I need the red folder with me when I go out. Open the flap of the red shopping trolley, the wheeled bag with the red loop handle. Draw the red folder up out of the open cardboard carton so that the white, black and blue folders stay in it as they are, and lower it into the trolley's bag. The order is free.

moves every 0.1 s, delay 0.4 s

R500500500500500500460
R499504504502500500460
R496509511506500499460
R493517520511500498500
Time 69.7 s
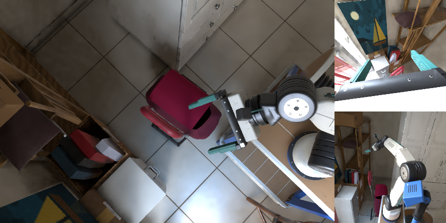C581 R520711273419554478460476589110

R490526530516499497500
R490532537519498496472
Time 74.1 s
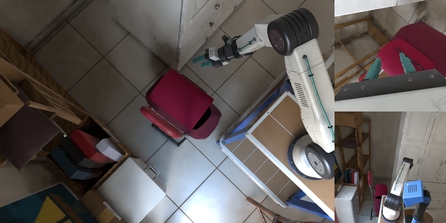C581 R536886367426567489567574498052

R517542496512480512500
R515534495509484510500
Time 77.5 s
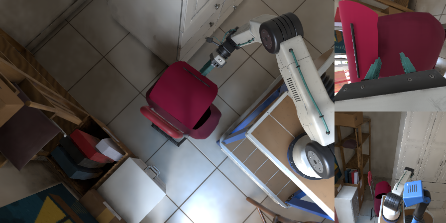C581 R541897358434546441505582557052

R488458484508503494500
R486460482508503494500
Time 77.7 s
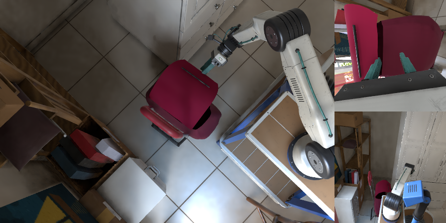C581 R540887357434551445511579561052

R485462481508504493500
R484464478508504493500
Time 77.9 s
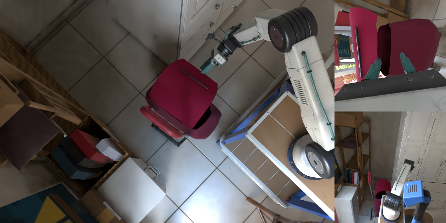C581 R538877355435557450515574565052

R483466476509504493500
R483471476508504494500
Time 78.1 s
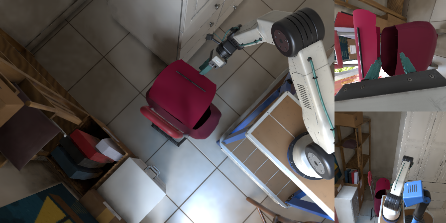C581 R535868351437563456521569569052

R484476478507503495500
R487483483506502496500
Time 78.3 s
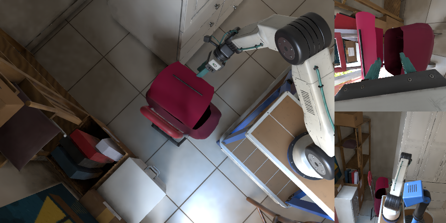C581 R532859346439569462527563573052

R490488487504501497500
R492491489502501497500
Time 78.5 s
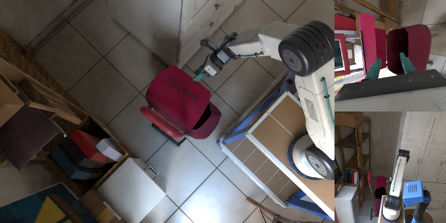C581 R528852341442575469532556576052

R493492490502501498500
R494493491503501499500
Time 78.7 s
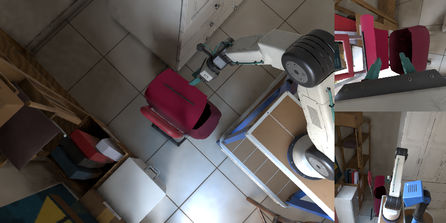C581 R525847336444579475536551578052

R495494492502501499500
R496496495501501499500
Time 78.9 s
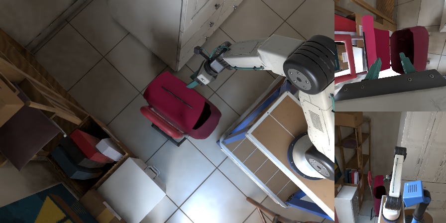C581 R523845334446581477538548579052

hold
hold
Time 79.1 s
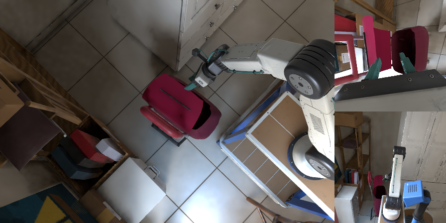C581 R521844331447582479540546580052

R503493502
R507484503
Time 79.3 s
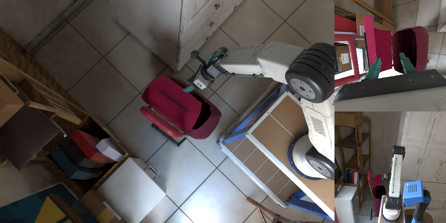C581 R520842330447583481541544580052

R505471502503500502500
R498463501506500503500
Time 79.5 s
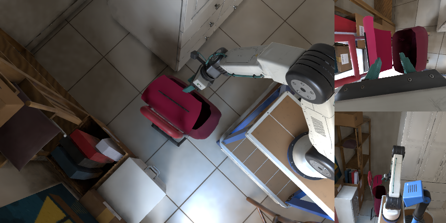C581 R520842330447583481541544580052

R485462494510501503500
R472464488513502505500
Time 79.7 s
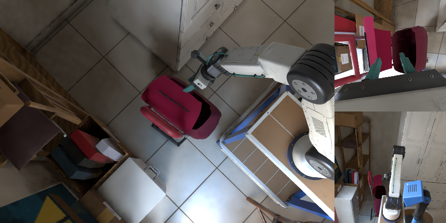C581 R521841330448583482541544580051

R468464483513503505500
R469464481512503505500
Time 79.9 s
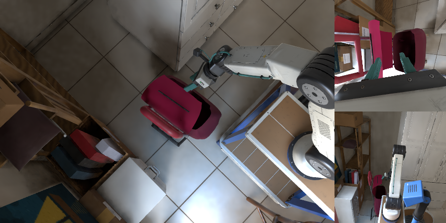C581 R522833331446583484541542581052

R468465480512503505500
R467469479511503504500
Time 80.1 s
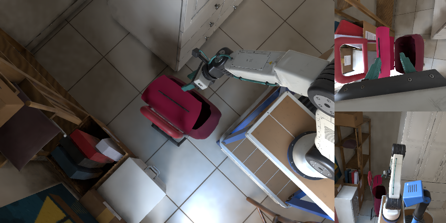C581 R517825329444582492540535584052

R464473477510504503500
R461478476508504502500
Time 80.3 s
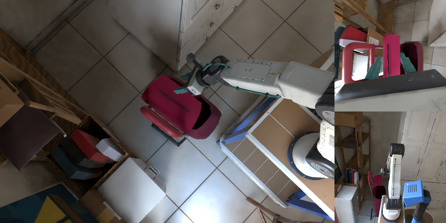C581 R510817325441580502541528587052

R460485474507504501500
R460489473506504500500
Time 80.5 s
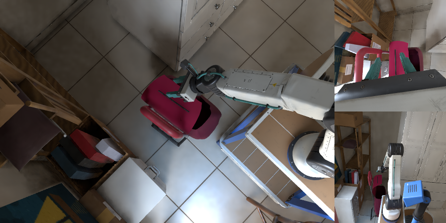C581 R503810320438578511542522588052

R460493471504503499500
R460496471503503498500
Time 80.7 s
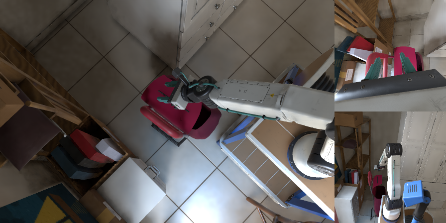C581 R494804315437576518545516588052

R459500471503505497500
R459502472502505497500
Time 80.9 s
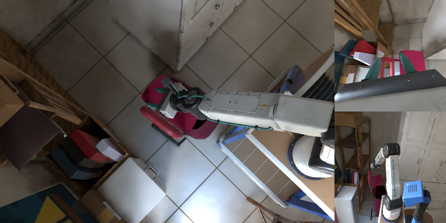C581 R485802309438574524548512587052

R459504473501505496500
R459506474500506496500
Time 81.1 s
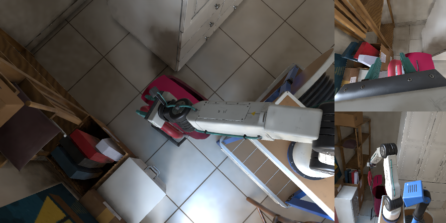C581 R476800302439575528550509586052

R458509474499507496500
R459512475498507496500
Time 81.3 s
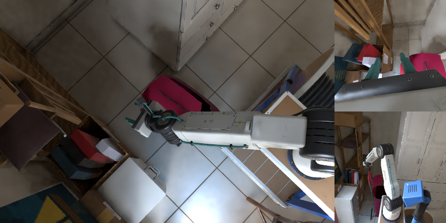C581 R467801296443576532554505584052

R461516475497507495500
R463518473497506495500
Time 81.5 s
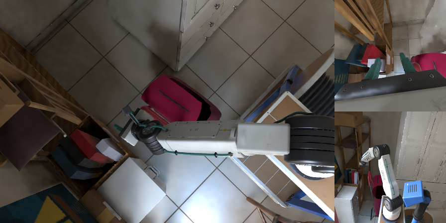C581 R458802290447577535557503582052

R467521469496505494500
R471523468495504494500
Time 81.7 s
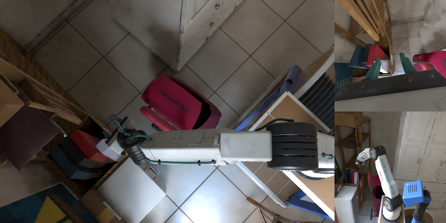C581 R448804284452579537562502578052

R475527473495503495500
R480530482496502496500
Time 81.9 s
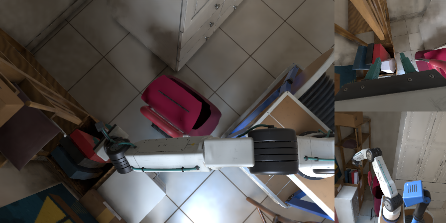C581 R440808278457582537566501575052

R487525493
R493517501499500500500
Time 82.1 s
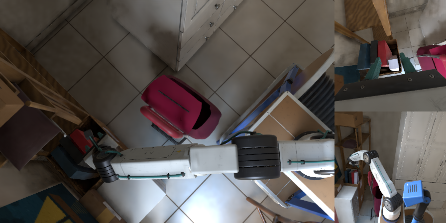C581 R433813271463586536569500572052

R497508503
hold
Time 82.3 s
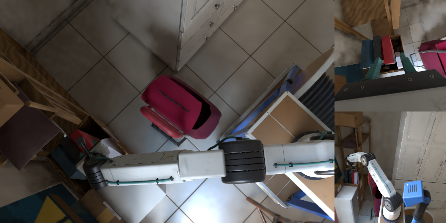C581 R427819266467588533571500571052

hold
hold
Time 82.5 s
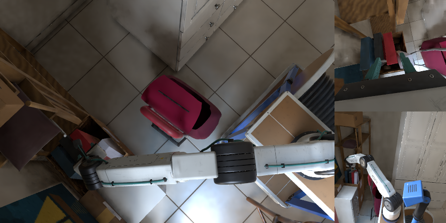C581 R425824265468589533571500570052

R497505504
R493511508
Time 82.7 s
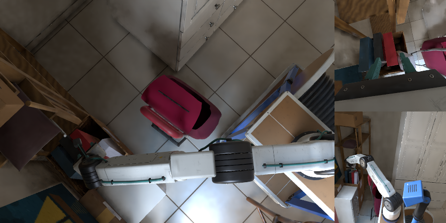C581 R425826265468589532571500570052

R491516510
R490517511
R490519511
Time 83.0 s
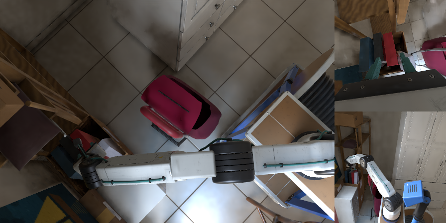C581 R425826265468589532571500570052

R491517509
R495514505
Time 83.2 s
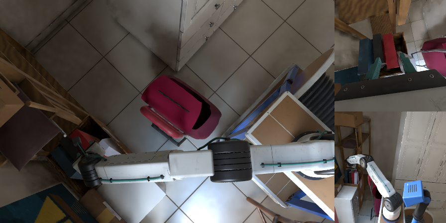C581 R423828267468589532571500570052

R498511503
R499508503
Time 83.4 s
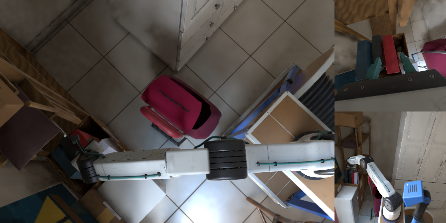C581 R421832270468589532571500570052

R500507503
R502505503
